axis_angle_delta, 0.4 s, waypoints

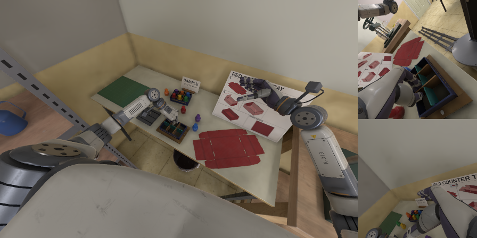R 572 -81 346, 3 96 -29, 100 -1 8, 96, tips 15 -12 123, 21 106 124, 4 106 125, -13 107 122, -28 104 102. L 504 215 41, 17 -6 -98, 21 98 -2, 2, tips 15 -37 124, 24 -54 125, 7 -54 125, -10 -42 58, -22 -40 52. Base. Camera 118 25 674, 54 20 -81, 35 -94 0

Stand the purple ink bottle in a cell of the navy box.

right position: 0.0 0.0 0.0
left position: 0.0 0.0 1.3; rotation: -0.17 0.17 0.97 0.1; gripper: 3.0; thumb: 0.0 1.3 0.0; index: 0.0 -1.5 0.0; middle: 0.0 -1.5 0.0; ring: 0.0 0.3 0.5; little: 0.0 0.0 0.4
base: 0.0 0.0 0.0
